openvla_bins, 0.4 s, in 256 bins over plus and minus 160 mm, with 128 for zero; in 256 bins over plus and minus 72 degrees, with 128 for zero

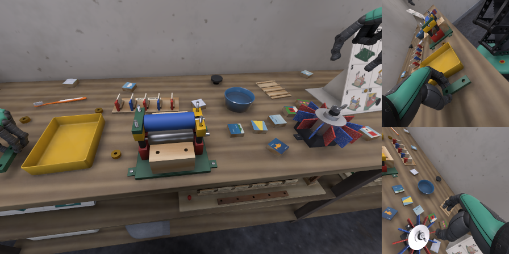R 397 -165 383, -2 70 71, -53 -62 59, 57, tips 15 11 125, 24 82 126, 6 83 126, -10 40 66, -21 40 59. L -486 56 425, -2 70 71, -97 16 -19, 16, tips 15 -30 124, 24 -61 125, 7 -61 125, -10 -43 56, -22 -42 51. Base. Head -7 36. Camera 393, 2 -70 -71

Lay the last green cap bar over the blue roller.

128 128 128 128 128 128 152 128 128 128 128 128 128 128 128 128 128 128 128 128 128 128 185 87 99 128 129 130 3 128 128 128 128 128 128 128 128 128 128 128 128 128 128 128 128 128 128 128 128
